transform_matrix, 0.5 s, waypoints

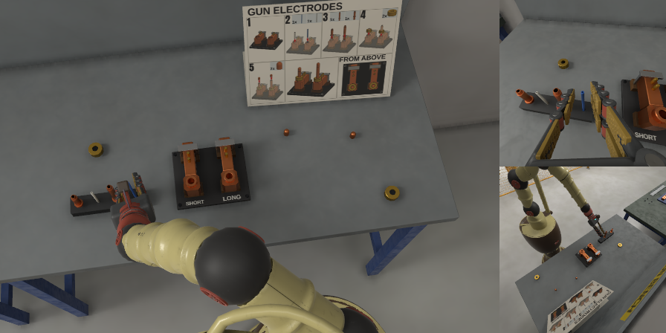R 620 231 122, 74 -8 -66, -11 -99 0, 30. Camera 38 174 1428, 35 -17 -92, -44 -90 0
matrix: 0.659 -0.107 0.745 0.620 -0.068 -0.994 -0.082 0.231 0.749 0.004 -0.662 0.122; gripper: 0.030

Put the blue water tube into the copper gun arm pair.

matrix: 0.657 -0.105 0.746 0.623 -0.069 -0.994 -0.080 0.230 0.751 0.001 -0.661 0.112
